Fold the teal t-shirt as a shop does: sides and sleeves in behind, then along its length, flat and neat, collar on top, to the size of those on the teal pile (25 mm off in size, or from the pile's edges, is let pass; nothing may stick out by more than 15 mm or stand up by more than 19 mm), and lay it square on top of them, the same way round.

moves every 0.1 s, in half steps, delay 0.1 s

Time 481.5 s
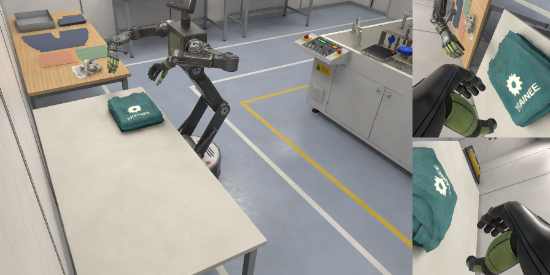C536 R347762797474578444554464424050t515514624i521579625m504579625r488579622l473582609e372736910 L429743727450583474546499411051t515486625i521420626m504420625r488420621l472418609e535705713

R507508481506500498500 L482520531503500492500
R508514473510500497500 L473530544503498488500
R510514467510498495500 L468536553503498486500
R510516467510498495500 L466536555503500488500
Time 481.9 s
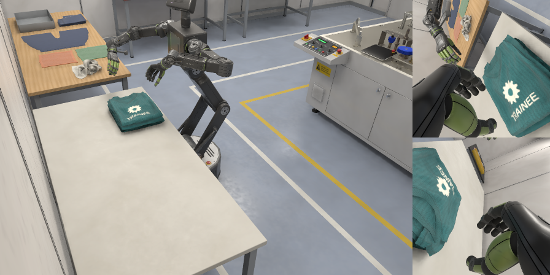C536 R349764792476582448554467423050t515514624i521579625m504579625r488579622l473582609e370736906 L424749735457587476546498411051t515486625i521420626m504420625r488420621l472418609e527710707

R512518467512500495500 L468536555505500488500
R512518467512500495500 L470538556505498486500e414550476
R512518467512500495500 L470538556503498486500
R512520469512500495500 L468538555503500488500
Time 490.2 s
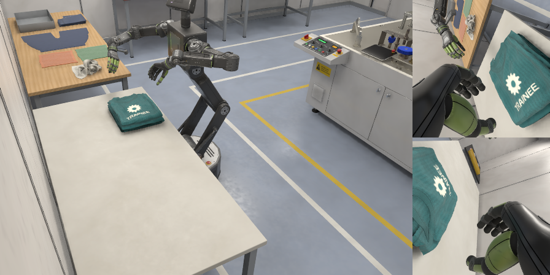C536 R348762796473578444554464424050t515514624i521580625m504579625r488580622l473582609e372736911 L429743727450583474546500411050t515485624i521421625m504421625r488420621l472418609e536704713

R507516491498500494500
R513530483495500488500
R518544475493500484500
R520554470491500481500
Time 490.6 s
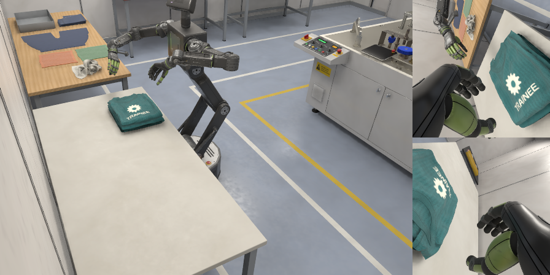C536 R349766794477578442552460425050t515514624i521580625m504579625r488580622l473582609e372738909 L429743727450582474546500411050t515485624i521421625m504421625r488420621l472418609e536704713

R518556471488498479500
R516556471488498479500
R512556473490498477500
R510556475490498477500
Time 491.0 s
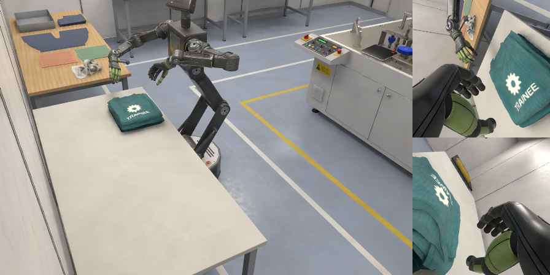C536 R353778787490576436545446429050t515514624i521580625m504579625r488580622l473582609e374750903 L429743727450583474546500411050t515485624i521421625m504421625r488420621l472418609e536704713

R506556475490496477500
R504548480492496479500
R503534488495498482500
R500518496495498490500
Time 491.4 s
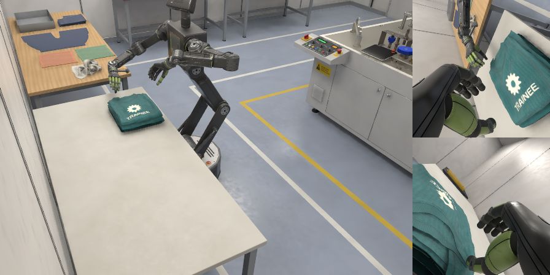C536 R356790781505572431536434434050t515514624i521580625m504579625r488580622l473582609e378761894 L429743727450583474546500411050t515485624i521421625m504421625r488420621l472418609e536704713

hold
hold
hold
hold
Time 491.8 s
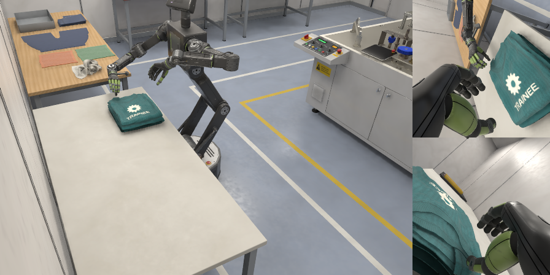C536 R356793780509571430534432435050t515514624i521580625m504579625r488580622l473582609e379763891 L429743727450582474546500411050t515485624i521421625m504421625r488420621l472418609e536704713

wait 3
R500498502
hold
hold
R502500500
R502504498
R502510498
R502512498
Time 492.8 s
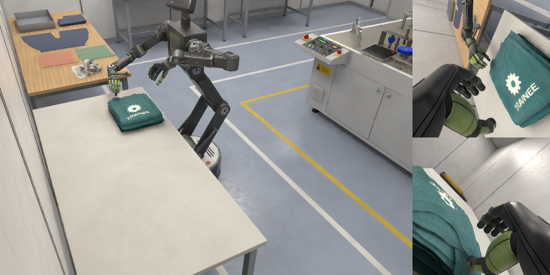C536 R356793780509571430534432435050t515514624i521580625m504579625r488580622l473582609e379763891 L429743727450582474546500411050t515485624i521421625m504421625r488420621l472418609e536704713

R502512496
R502512496500500498500
R502512498
R502514500
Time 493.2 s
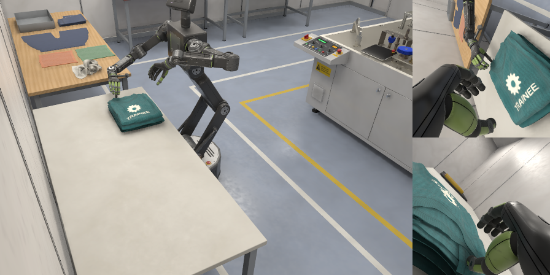C536 R356796778509571430534432435050t515514624i521580625m504579625r488580622l473582609e380764889 L429743727450582474546500411050t515485624i521421625m504421625r488420621l472418609e536704713

R502514500
R502512500
R504508496
R507504489
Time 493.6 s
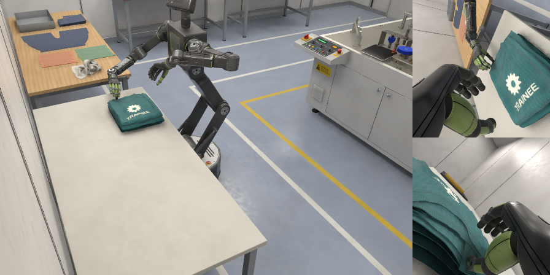C536 R356799778509571430533431435050t515515624i521580625m504579625r488580622l473582609e380766887 L429743727450582474546500411050t515485624i521421625m504421625r488420621l472418609e536704713

R509500487
R507498487
R509498487
R509498489
